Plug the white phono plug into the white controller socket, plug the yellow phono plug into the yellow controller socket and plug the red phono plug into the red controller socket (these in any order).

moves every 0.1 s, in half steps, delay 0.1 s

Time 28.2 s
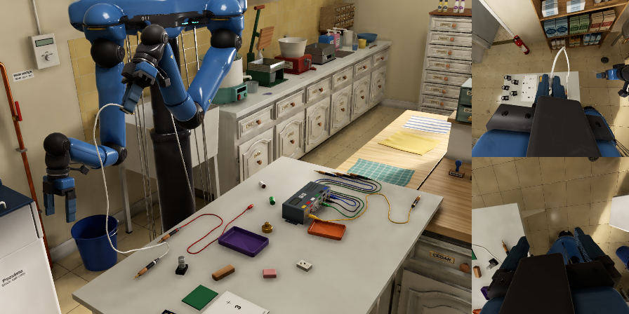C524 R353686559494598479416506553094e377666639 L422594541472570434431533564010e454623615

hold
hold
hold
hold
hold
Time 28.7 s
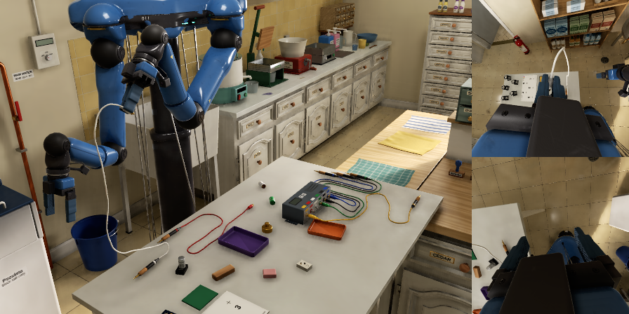C524 R353686559494598479416506553094e377666639 L422594541472570434431533564010e454623615

hold
L518496497496500499500
L538494493491498498500
L559492489488496498500
L574490487490494497500
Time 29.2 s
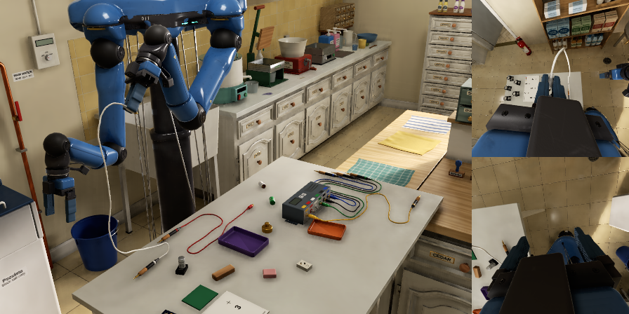C524 R353686559494598479416506553094e377666639 L427593539473567431431537562010e457625615

L595486484491490495500
L609484482492486494500
L616486480497482495500
L619486480500478497500
L619484480499476502500
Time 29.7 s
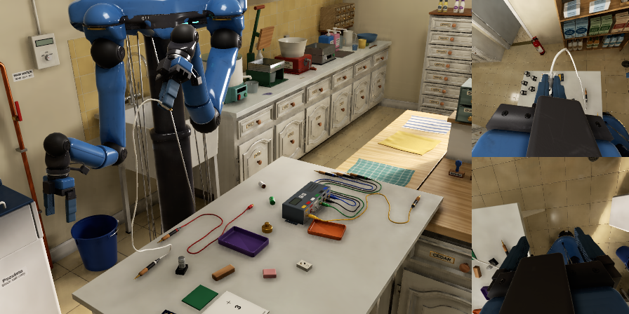C524 R353686559494598479416506553094e377666639 L455590534485563424425543551010e472625611

L619484483499474504500
L621490487499472504500
L622496496499472504500
L621502506498472506500
L619508517498472506500
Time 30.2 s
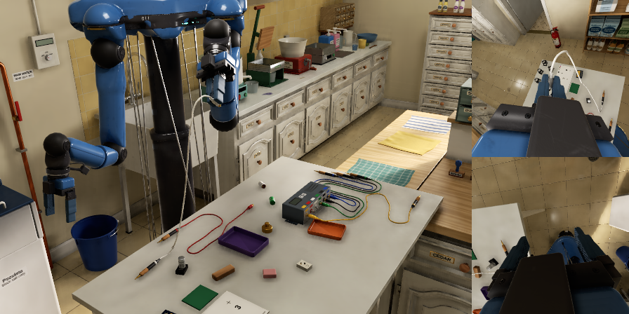C524 R353686559494598479416506553094e377666639 L489587531502562422413540530010e488624609

L614520529499474504500
L610530541499474504500
L601538554498474506500
L590544563498474506500
L581550571499474507500
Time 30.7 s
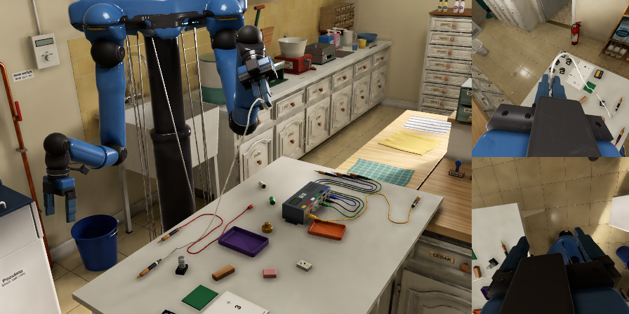C524 R353686559494598479416506553094e377666639 L519595542518561423407535507010e502634619

L572556576498474509500
L563560580498474509500
L559562582498474509500
L559564582499474507500
L558568580501476508500
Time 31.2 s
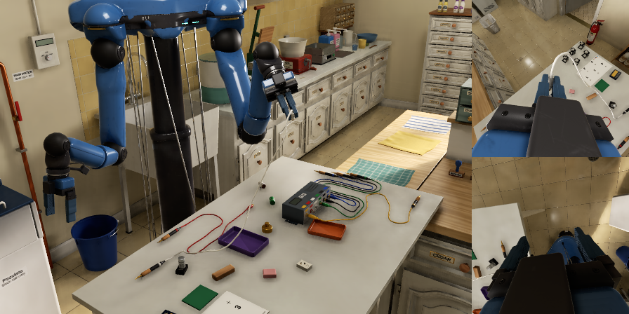C524 R353686559494598479416506553094e377666639 L538611564531562428405527483010e507650638

L556572576502476510500
L554574572504474511500
L551580570508474512500
L551586567510474513500
L549594563511474518500
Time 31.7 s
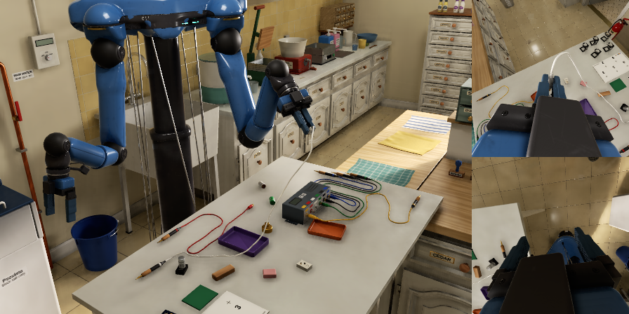C524 R353686559494598479416506553094e377666639 L553633584540568439410519461010e504660658

L545598559514474520500
L541600553515474523500
L540604549516474524500
L535608545518472525500
L532608543516472527500
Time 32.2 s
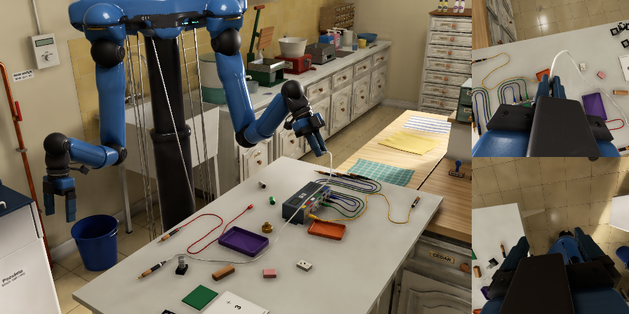C524 R353686559494598479416506553094e377666639 L565661599537584459419507442010e502663668

L530610539519474530500
L527610536521474531500
L524610536523474532500
L523610538524478531500
L519608537522484527500
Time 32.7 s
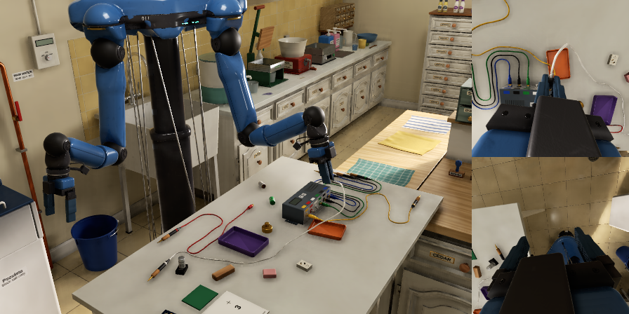C524 R353686559494598479416506553094e377666639 L572689609520596482434499425010e505663668

L513604534519488524500
L508592528514494517500
L502578523509498511500
L494562516
L490546512502500501500
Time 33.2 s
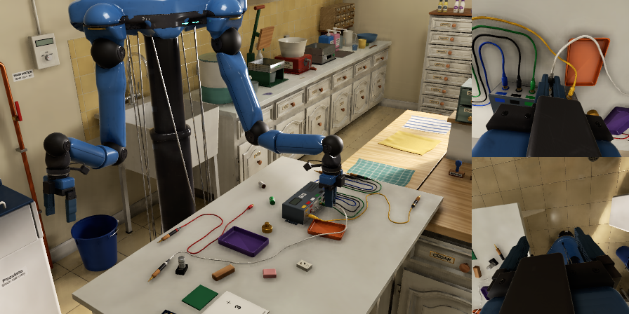C524 R353686559494598479416506553094e377666639 L575718617500600500442500419010e511661666

L492524506
hold
hold
hold
hold
L492498506
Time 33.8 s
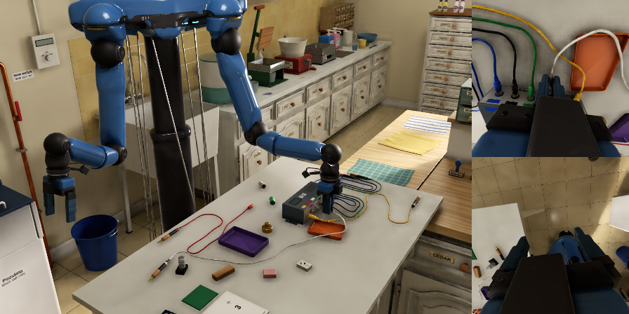C524 R353686559494598479416506553094e377666639 L574722618500600500441500419010e510661667

L484498513502500501500
L485498511
L491498508
L492500506
L491500508
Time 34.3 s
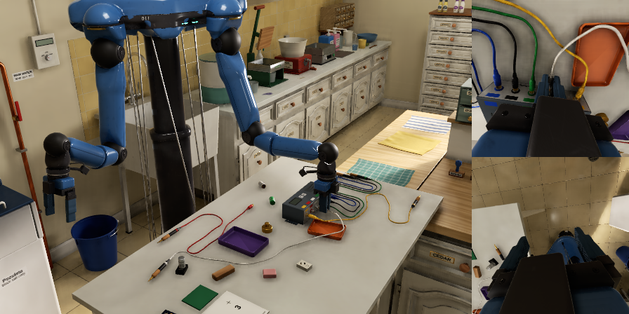C524 R353686559494598479416506553094e377666639 L571722621500600501441500419010e508662669

L493500505
hold
hold
L491500508
L483500514500500503500
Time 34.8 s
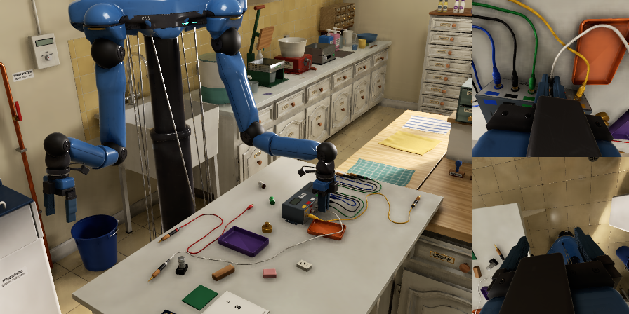C524 R353686559494598479416506553094e377666639 L570722622500600500441500419010e506663670

L480500514502500504500
L479500516
L479500516
L481500513
hold
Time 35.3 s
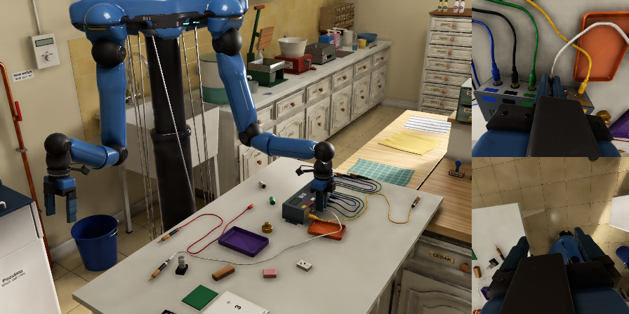C524 R354686558493598479416506553094e377666639 L569722623500600500441500419010e504664671

L485500511
L492500506
L497500503502500501500
L501500498
L504500498
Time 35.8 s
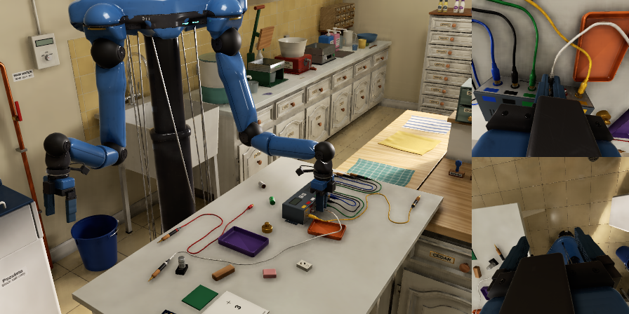C524 R353686559494598479416506553094e377666639 L569722623500600500442500419010e505663671

hold
hold
L500500500500500500517
L499500502
hold
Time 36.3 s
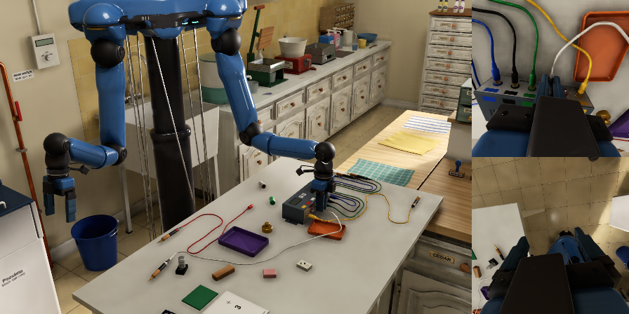C524 R353686559494598479416506553094e377666639 L569722623499600501442500419019e505663671

hold
hold
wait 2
L499470502
L493440502500502500500
L469426508500516500500
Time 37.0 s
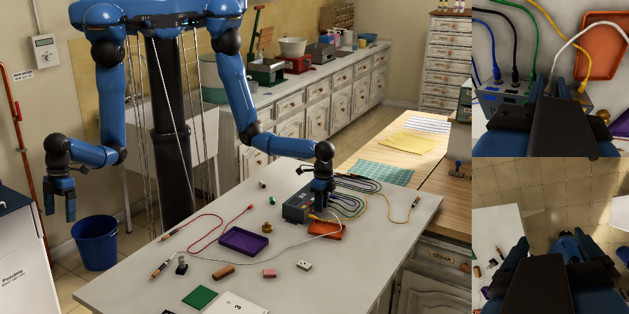C524 R353686559494598479416506553094e377666639 L568718623499600500441500419027e505663671

L442430516500534500500
L412452523500556500500
L393480527500572500500
L386496529502578501500
L385500531502580501500
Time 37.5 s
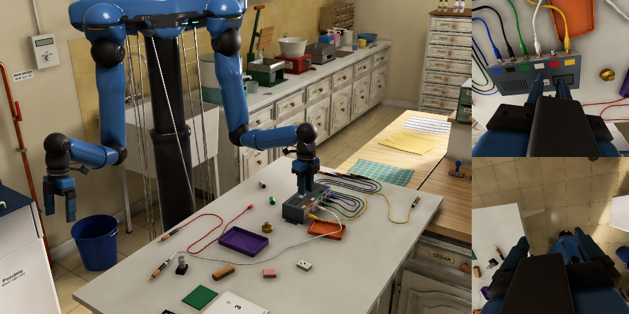C524 R353686559494598479416506553094e377666639 L548705628500600500411500454027e489667682

L388502531499580502500
L387504528500582503500
L388510521502586501500
L392520513500584500500
L409544512499570502500
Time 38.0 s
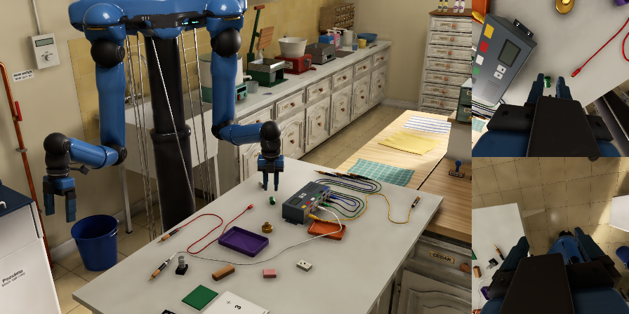C524 R353686559494598479416506553094e377666639 L520706634501600501403500522027e476666699

L429562516500552503500
L450560518500528503500
L472546518499510502500
L485524511
L495508503
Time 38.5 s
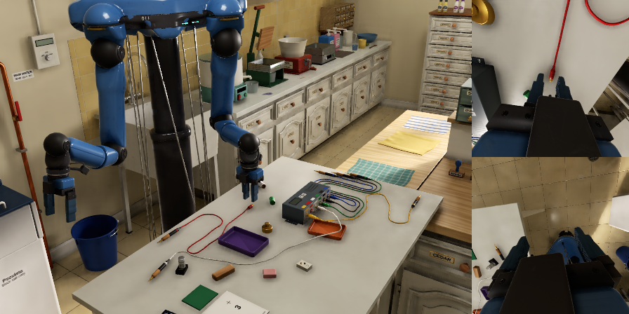C524 R353686559494598479416506553094e377666639 L502720639500600500419500559027e474662714

hold
L500500500
L500500500
L502506494
L505514491
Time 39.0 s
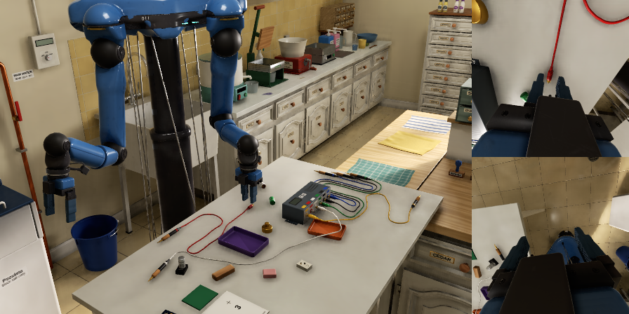C524 R353686559494598479416506553094e377666639 L502720639500600500419500559027e474662714

L504524493
L503530497
L500530500
L499524504
L498514509
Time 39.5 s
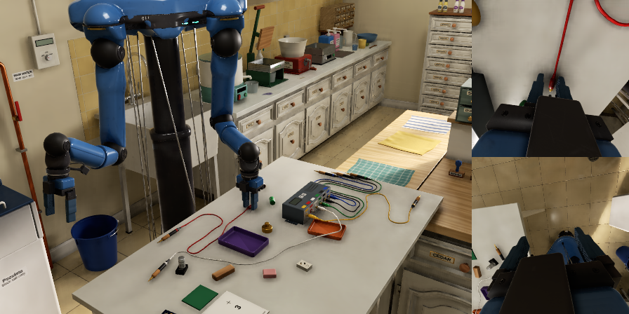C524 R353686559494598479416506553094e377666639 L503728638500600500419500559027e474663712

L497506510
L496502507
hold
L500498500
hold
L500500500500500500472
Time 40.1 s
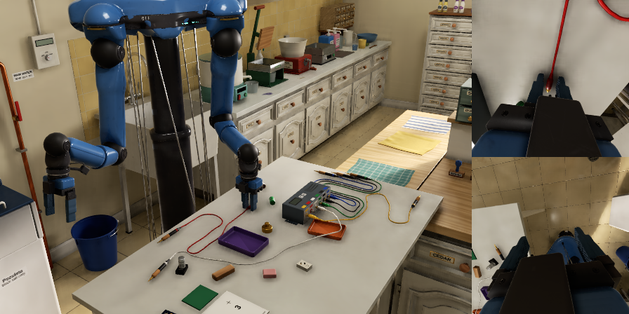C524 R353686559494598479416506553094e377666639 L502729639500600500419500559027e474662714

hold
hold
hold
hold
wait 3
L498470493
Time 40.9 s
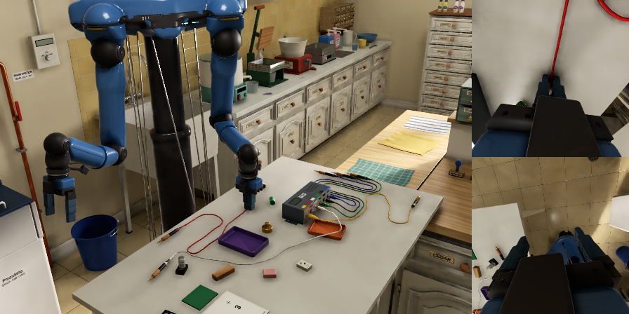C524 R353686559494598479416506553094e377666639 L502729639500600500419500559010e474662714

L492440485498498499500
L485416474496496499500
L479404463488492498500
L475400450480486499500
L472402437472480500500
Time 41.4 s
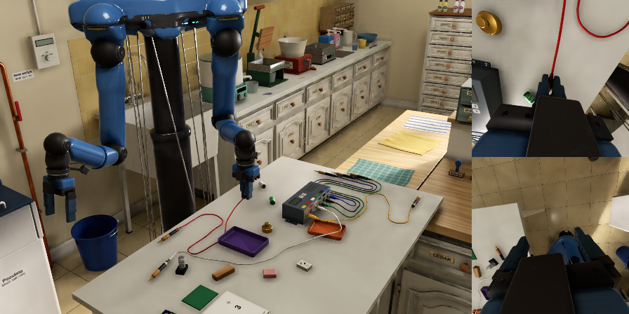C524 R353686559494598479416506553094e377666639 L499712634502600495417504556010e477663713

L470404430467476501500
L468408426466474506500
L465410423467472511500
L464410419467472514500
L469410419469474515500
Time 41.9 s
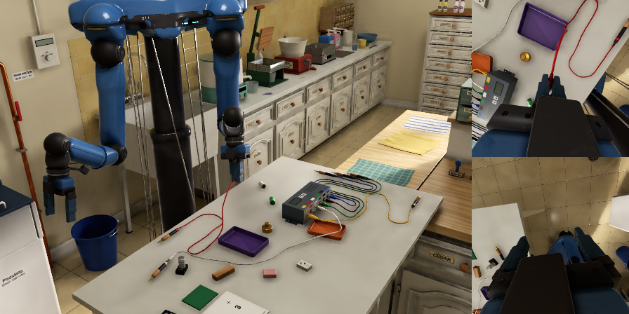C524 R353686559494598479416506553094e377666639 L490683613503593464405514529010e483666702

L478410421469476515500
L497406424471476515500
L517406428476474513500
L547414438481472510500
L576424454486472504500
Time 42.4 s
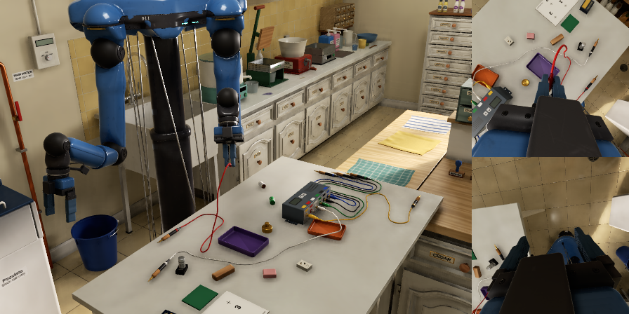C524 R353686559494598479416506553094e377666639 L489658592503581442400505502010e485667679

L597442472492470501500
L608462487496470499500
L616484499500470497500
L621506508503468497500
L618530516504468498500
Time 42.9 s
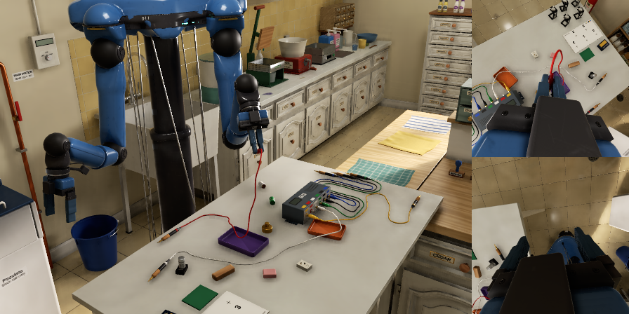C524 R353686559494598479416506553094e377666639 L514646586517578440403503477010e490665667

L608550521506470502500
L597566527512470508500
L588578532517470511500
L578588535518470516500
L570594535521472518500
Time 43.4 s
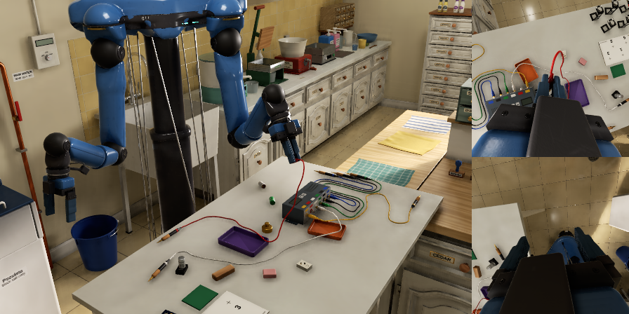C524 R353686559494598479416506553094e377666639 L543660592528584454413502450010e495665669

L564598536522472521500
L560600538523470522500
L554602538526470525500
L551604538525474526500
L546602536523478525500
